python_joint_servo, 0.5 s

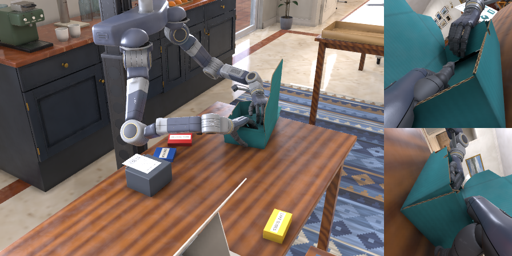R joints 66 42 -69 85 94 -65 -97, 532 -192 789, 53 27 -80, 3 94 34, 57, tips 15 16 124, 20 90 125, 4 87 126, -13 82 122, -27 81 110. L joints 40 43 -75 78 95 -42 -57, 541 -1 765, 18 -48 -86, -39 77 -51, 0, tips 60 -93 84, 23 -58 116, 5 -66 123, -12 -58 117, -31 -56 103. Torso joints 461. Base. Camera 820 -1569 1596, -31 82 -48, 94 34 -3
right.servo_j([1.148, 0.726, -1.196, 1.478, 1.645, -1.140, -1.691])
right.gripper.move(0.057)
right.move_thumb(0.015, 0.016, 0.124)
right.move_index(0.020, 0.090, 0.125)
right.move_middle(0.004, 0.087, 0.126)
right.move_ring(-0.013, 0.082, 0.122)
right.move_little(-0.027, 0.081, 0.110)
left.servo_j([0.693, 0.759, -1.303, 1.354, 1.649, -0.730, -0.988])
left.gripper.move(0.000)
left.move_thumb(0.060, -0.093, 0.084)
left.move_index(0.023, -0.058, 0.116)
left.move_middle(0.005, -0.066, 0.123)
left.move_ring(-0.012, -0.058, 0.117)
left.move_little(-0.031, -0.056, 0.103)
torso.move(0.461)
base.move(0.000, 0.000, 0.000)

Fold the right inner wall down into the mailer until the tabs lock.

right.servo_j([1.076, 0.729, -1.108, 1.305, 1.831, -1.242, -1.730])
right.gripper.move(0.036)
right.move_thumb(0.015, 0.024, 0.123)
right.move_index(0.021, 0.076, 0.124)
right.move_middle(0.004, 0.079, 0.125)
right.move_ring(-0.013, 0.080, 0.122)
right.move_little(-0.027, 0.080, 0.110)
left.servo_j([0.666, 0.759, -1.305, 1.304, 1.662, -0.748, -0.997])
left.move_middle(0.005, -0.060, 0.123)
left.move_ring(-0.012, -0.056, 0.117)
left.move_little(-0.032, -0.056, 0.103)
torso.move(0.460)
